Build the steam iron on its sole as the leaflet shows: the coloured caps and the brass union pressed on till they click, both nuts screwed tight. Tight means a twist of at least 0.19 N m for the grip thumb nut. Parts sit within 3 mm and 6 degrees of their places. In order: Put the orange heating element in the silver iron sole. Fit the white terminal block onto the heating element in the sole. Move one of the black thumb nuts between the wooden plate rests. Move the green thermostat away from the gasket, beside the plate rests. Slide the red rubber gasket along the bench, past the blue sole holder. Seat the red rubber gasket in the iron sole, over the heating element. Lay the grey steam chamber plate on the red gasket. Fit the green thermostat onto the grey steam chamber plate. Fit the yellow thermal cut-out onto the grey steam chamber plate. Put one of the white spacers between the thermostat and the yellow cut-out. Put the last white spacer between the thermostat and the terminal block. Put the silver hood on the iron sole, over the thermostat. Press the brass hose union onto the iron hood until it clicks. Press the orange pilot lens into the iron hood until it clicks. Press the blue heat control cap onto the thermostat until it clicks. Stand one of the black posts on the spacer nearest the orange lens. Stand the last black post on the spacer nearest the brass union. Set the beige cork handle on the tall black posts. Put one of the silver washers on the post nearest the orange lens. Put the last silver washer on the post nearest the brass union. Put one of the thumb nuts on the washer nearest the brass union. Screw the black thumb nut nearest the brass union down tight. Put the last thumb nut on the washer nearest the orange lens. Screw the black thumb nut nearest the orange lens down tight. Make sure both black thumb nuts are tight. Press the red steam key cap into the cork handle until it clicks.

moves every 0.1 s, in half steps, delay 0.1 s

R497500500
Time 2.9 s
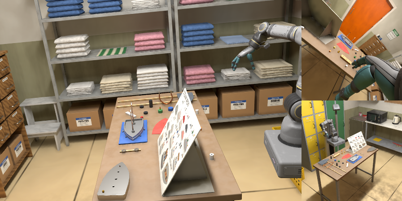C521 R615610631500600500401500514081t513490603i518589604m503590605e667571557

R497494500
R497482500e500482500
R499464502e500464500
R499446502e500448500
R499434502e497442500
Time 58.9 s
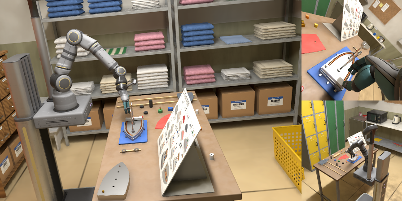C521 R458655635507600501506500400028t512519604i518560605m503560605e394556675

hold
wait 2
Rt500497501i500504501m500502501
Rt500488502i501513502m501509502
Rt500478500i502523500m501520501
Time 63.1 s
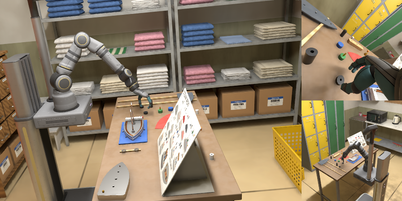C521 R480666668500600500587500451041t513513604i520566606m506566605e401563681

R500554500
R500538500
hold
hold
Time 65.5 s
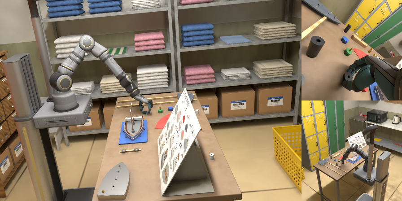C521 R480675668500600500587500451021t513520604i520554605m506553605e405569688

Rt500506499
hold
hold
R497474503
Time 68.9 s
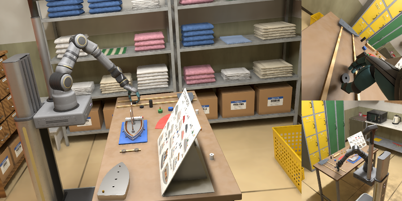C521 R461670713500600500587500451040t513513604i520565605m505566605e390567699

R552426442
R572458422
R588486406
R594498399e548516478
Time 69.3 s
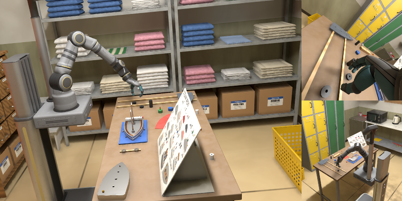C521 R469660705500600500587500451042t513512604i520566605m505567605e391561690

R595504397
R595504397
R594506396
R594506396
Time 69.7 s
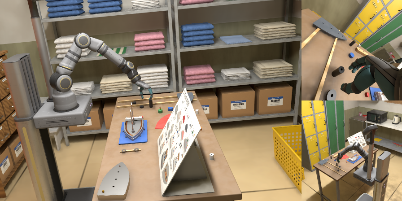C521 R484660689499600500587501451042t513512604i520566605m505567605e399564686

R591506399
R583506408
R562514430
R540522453
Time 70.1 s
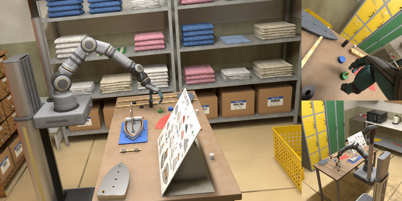C521 R498662673499600500587501451042t513512604i520566605m505567605e409569678

R521520476
R509512489
hold
hold
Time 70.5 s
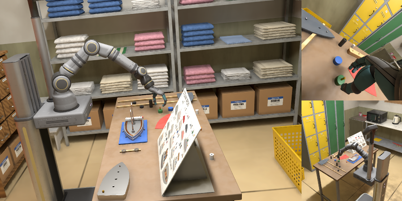C521 R502664669499600500587501451042t513512604i520566605m505567605e414572675

hold
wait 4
R500520500
R499540502
R499556502
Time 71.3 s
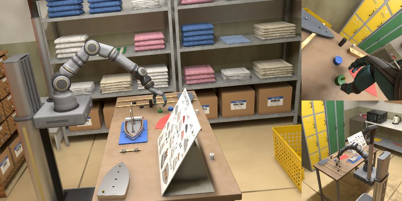C521 R502666669500600500587500451042t513512604i520566605m505567605e414573676

R497556500
R497540500
hold
hold
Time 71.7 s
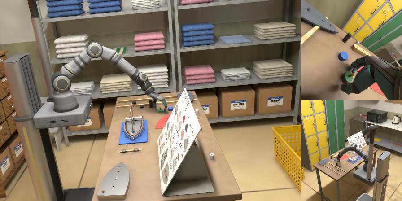C521 R502674670500600500587500451042t513512604i520566605m505567605e417577678

R501502498t500503500i500497500m500498500
R501500498t500506500i500495500m500496500
Ri500495500m500496500
Rt500505500i500495500m500496500
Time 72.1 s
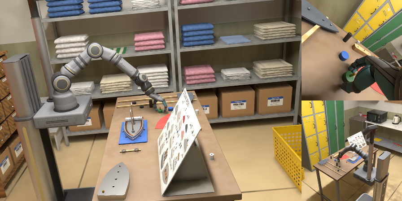C521 R502674670500600500587500451035t513515604i520563605m505564605e417578678

Rt500504500i500495500m500496500
Rt500504500i500495500m501496500
Rt500504500i500495500m501496500
Rt500504500i500495500m500496500
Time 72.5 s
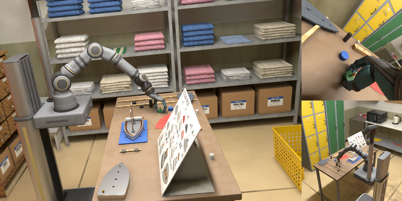C521 R502674670500600500587500451026t513520605i520557605m505559605e417578678

Rt500499500i500499500m500496501
Rm500496501
Rt500503499i500497499m500500499
Rt501509498i499495499m500499499
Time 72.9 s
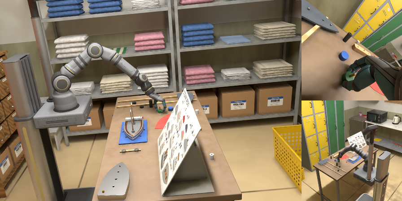C521 R502674670500600500587500451024t512519605i520556606m506556606e417578678

Rt501507499i500496499m500500499
hold
hold
R500476500t501506499i499496499m500498499
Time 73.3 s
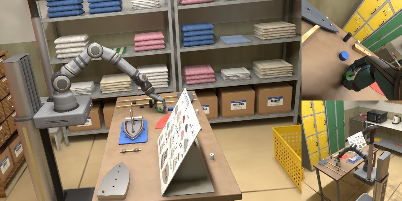C521 R502674670500600500587500451022t513521604i521555605m506557605e417578678

R503456508
R514454539
R527468573t501507499
R537488602
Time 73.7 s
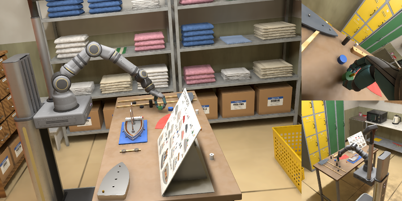C521 R503669673500600500587500451022t513521605i520555605m506556605e416576677

R540502610
R532518593
R522530563t501508498i499495499
R511534536
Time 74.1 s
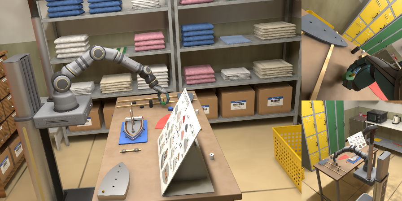C521 R509670689499600500587500451022t513521605i520555605m506556605e419582681

R505530515t500506499i499496499
R502520504t500501500i500499500m500499500
Rt500499500i500501500m500501500
Rt500499500
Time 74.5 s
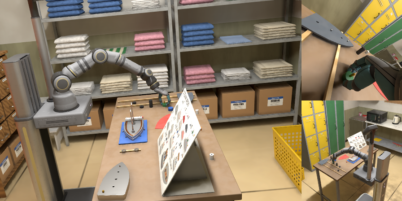C521 R510674692500600500587500451023t512521605i520556606m506557605e421587683

Rt500498500i500502500m500502500
Rt500497500i500503500m500503500
Rt500494500i500507500m500506500
Rt500494500i500508500m500506500
hold
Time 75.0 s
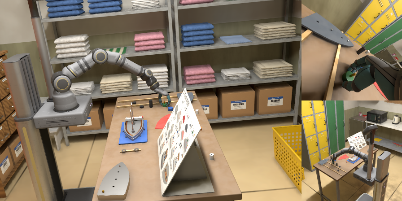C521 R510674692500600500587500451028t512518605i520559606m506559605e421587684

hold
hold
hold
Rm500501501
hold
Rm500501500
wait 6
R498482499
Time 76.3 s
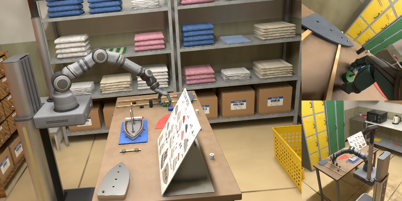C521 R510674692500600500587500451041t512513605i520566606m506566605e421587684

R498464499
R500446497
R500438497
R500444497
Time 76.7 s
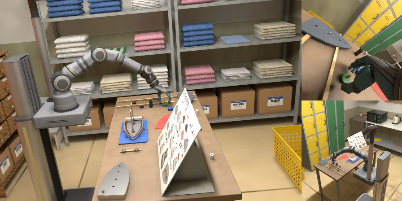C521 R510669692500600500587500451041t512513605i520566606m506566605e420585683

R500454500
R500470500
hold
hold
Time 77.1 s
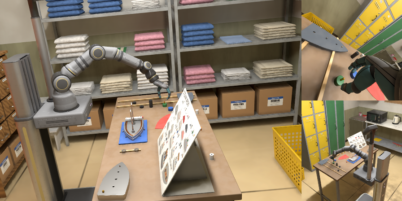C521 R510662692500600500587500451041t512513605i520566606m506566605e418581681

hold
hold
B500499500
B502493500
B504481500
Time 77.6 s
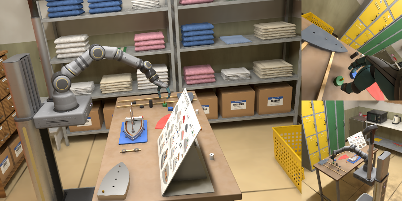C521 R510662692500600500587500451041t512513605i520566606m506566605e418581681

B507467500
B509454500
B511446501
B513441501
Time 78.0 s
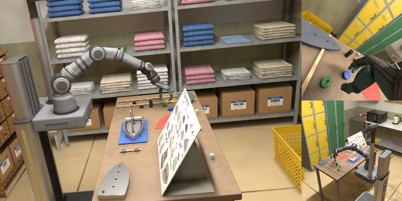C521 R513662679500600500587500451041t512513605i520566606m506566605e421581668

B513440500
B512442500
B511449500
B509458500
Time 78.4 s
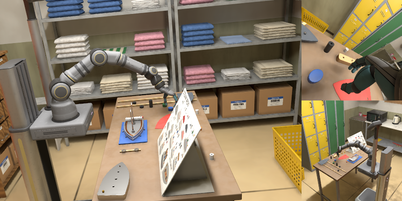C521 R518662654500600500587500451041t512513605i520566606m506566605e427581643

B506470500
B503484500
hold
hold
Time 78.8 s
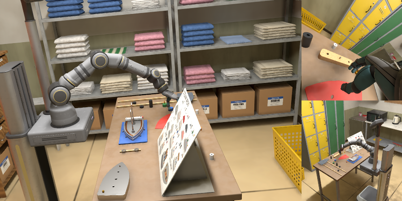C521 R521662640500600500587500451041t512513605i520566606m506566605e430581630

hold
hold
hold
hold
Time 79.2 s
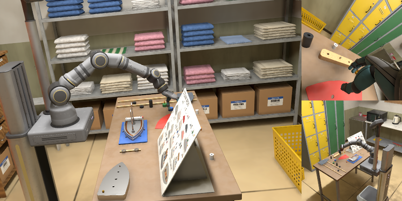C521 R521662641500600500587500451041t512513605i520566606m506566605e430581630

R498482499
R500466497
R500456497
R500458497
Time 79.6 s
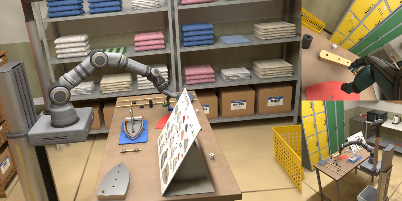C521 R521659641500600500587500451041t512513605i520566606m506566605e429580630

R500470500
hold
hold
hold
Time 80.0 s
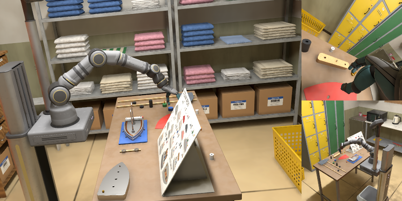C521 R521655641500600500587500451041t512513605i520566606m506566605e428578629

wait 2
Rt501498500i499503500m499496499
Rt500491501i497511501m499485490
Rt500483500i496518500m499474475
Rt500480498i494517498m500476463
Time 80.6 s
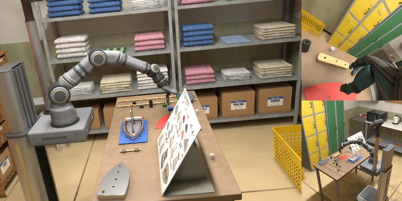C521 R521654641500600500587500451044t512507605i519573607m505555599e428578629

Ri495512497m501487469
Rm501496485
Rm500499495
Rm500500497
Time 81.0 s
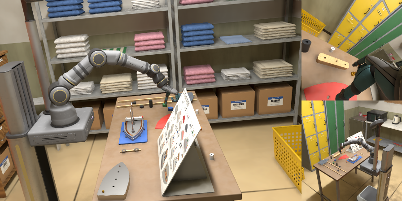C521 R521654641500600500587500451058t512491603i513587604m505536565e428578629

hold
Rt500503501i500499500
R498500493500508500500t500509499i499494501
R493504486500518500500t500513495i499489497
R487508476500530500500t500514488i500485489
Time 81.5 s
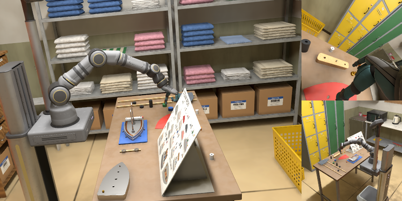C521 R521655641500600500586500449052t512496604i513585605m505536562e428578629

R482510469500540500500t500511488i500487487
R479512463500546500500t501511492i501490491
R480514462500550500500t502511496i501490496
R479514463500552500500t501500500i500501500
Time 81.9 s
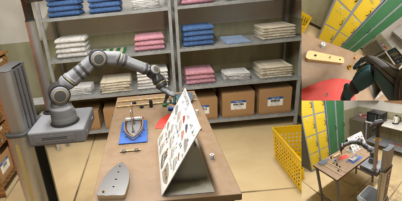C521 R518656636500600500574500432027t513512591i513567592m505536562e428578630

R478514461500552500500t500496500i500501500
R478514461500552500500t499498500i500497500
R478514461499552502500t501506499
R478512461499552502500t500505499i500499499e518522489
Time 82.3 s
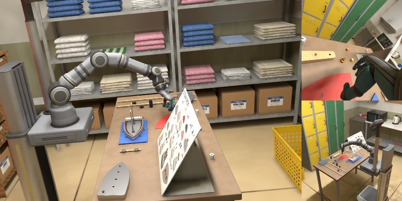C521 R515659630500600501551500414026t513512591i513564592m505536562e429581631

R477514462499552502500t500504499i500498499m500500499e519522484
R477514462500552500500t500501500m500500501
R477514462500552500500t500501500i500498500
R477514462500552500500t500498500m500500501e518526482
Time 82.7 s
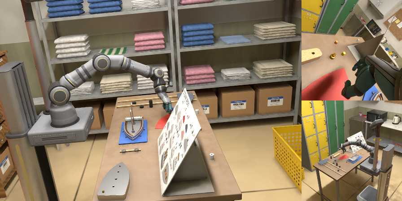C521 R512661625500600500528500404020t513517590i514562591m505536562e432584629

R478512461500552500500t500502499i500496499m500500498e519528477
R478514461499550502500t500501500i500500501m500500499e519528472
R478514461499548502500t500502500i500498500
R480520468500540500500i500501500m500500501
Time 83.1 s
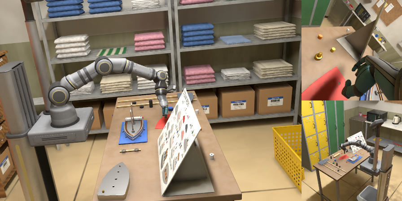C521 R508663619500600500500500400017t513518590i514559591m505536562e435588626

R487526478500530500500i500501500
R493524486500518500500
hold
R498508496500504500500
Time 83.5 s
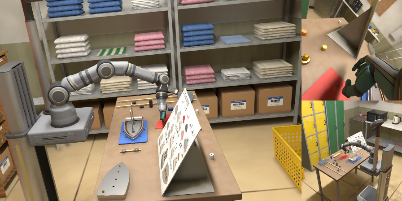C521 R506667615500600500480500402017t513519590i514560592m505536562e437592624

Rt500499500
R498500499
hold
hold
hold
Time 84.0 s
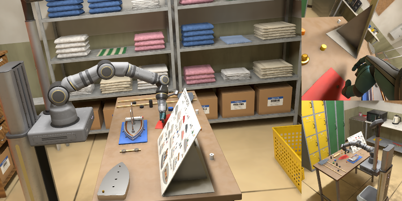C521 R506668615500600500479500402018t513518590i514561592m505536562e437593624

hold
R498516499
R497532500
R497544500
R497546500
R497540500
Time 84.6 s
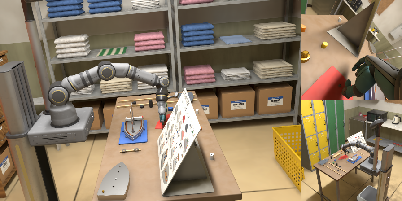C521 R505671615500600500479500402018t513518590i514561592m505536562e438595624

R498534499
R498526499
R498522499
hold
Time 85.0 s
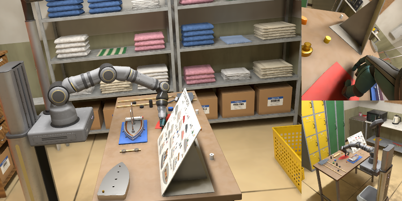C521 R505677615500600500479500402018t513518590i514561592m505536562e439598624

hold
hold
Rt501500501
Rt501502501i500497500
Rt501504501i500495500
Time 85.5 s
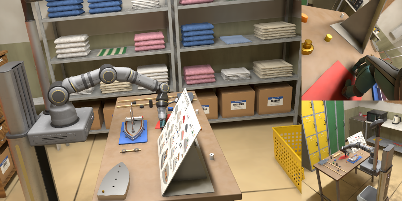C521 R505679615500600500479500402018t513518590i514561592m505536562e439599624

Ri501495500
Rt501504500i501495500
hold
Rt501502500
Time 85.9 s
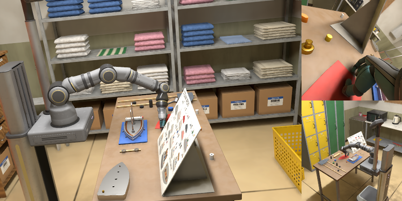C521 R505679615500600500479500402012t514521590i515555592m505536562e439598624

Rt501500500i500499499m500500499
R500502497t500502500i500497499m500500497
Ri500497499
Rm500500497
Rt500502500i500497499m500500497
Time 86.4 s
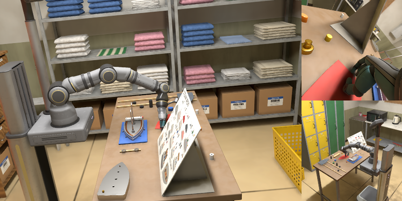C521 R505679615500600500479500402008t514523590i515552591m505536560e439599624

hold
Ri501497499m500500498
Rt501501500i501496499
Rm500501499
Rt500501500
hold
Ri500498500
Rt500497502i499503500m500499503
Rt499494501i498509500m500500505
Rt499493502i498510500m500500505
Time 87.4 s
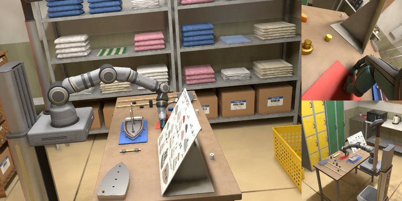C521 R505679615500600500479500402005t514526589i515551591m505537557e439599624

Rt499491502i499507500m500500504
hold
Rt500493501
hold
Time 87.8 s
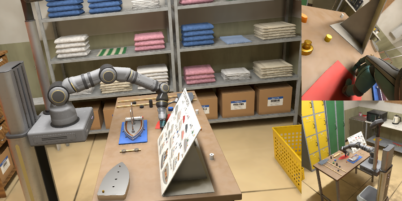C521 R505679615500600500479500402016t513520590i514560591m505537562e439599624

R500494500
R500478500
R500458500
R500442500t500501500
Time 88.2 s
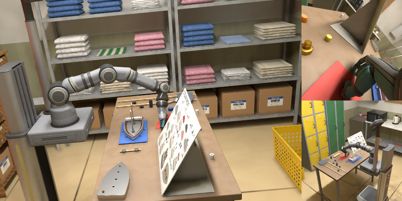C521 R505679615500600500479500402020t513516590i514560591m505537563e439598624

R498440499t500503500
R498448499
R498462499
hold
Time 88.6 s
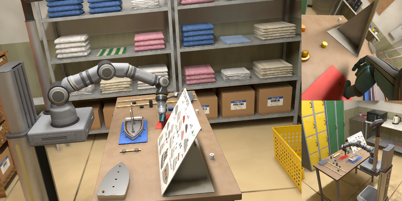C521 R505669615500600500479500402019t514517591i514560591m505537563e437593623

hold
hold
hold
hold
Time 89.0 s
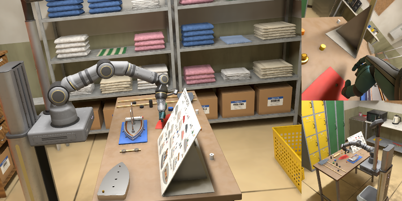C521 R505667615500600500479500402018t514518591i514560591m505537563e437591623

R500516497
R501532496499500502500
R501546496497500500500
R501550496
R500544497
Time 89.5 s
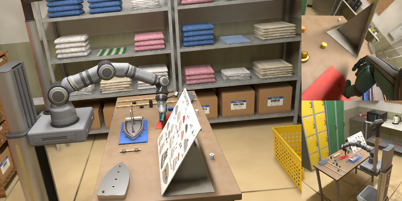C521 R505671615500600499479499402018t514518591i514560591m505537563e438594623

R500536497
R501528498
R501522498
hold
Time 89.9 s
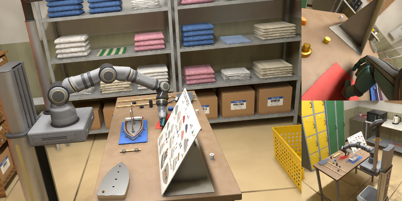C521 R505677615500600499479499402018t514518591i514560591m505537563e439598624

R498506499
R498502499
hold
R498502499499500502500
hold
